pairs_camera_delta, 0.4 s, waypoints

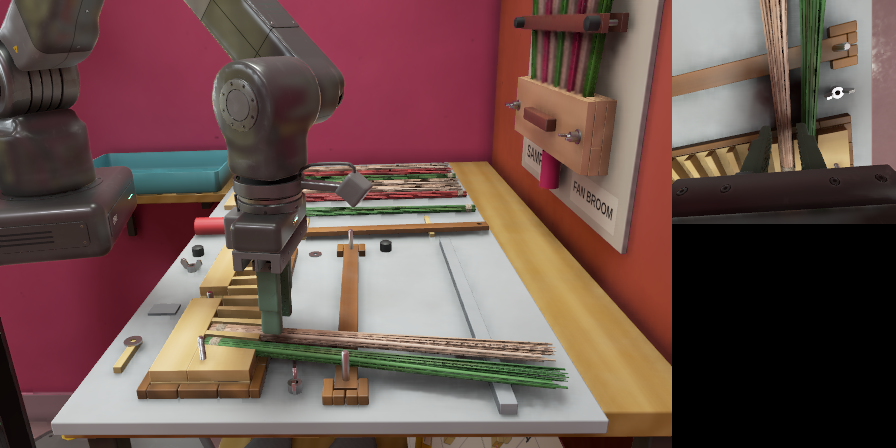R -63 95 594, 2 94 35, -17 34 -92, 28. Base. Camera 349, -4 -94 -34

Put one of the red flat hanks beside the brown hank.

position x=+30 y=-45 z=+56 rotation rx=-0.8 ry=-22.4 rz=-8.2 | base forward=+0 left=+0 turn_left=+0.0
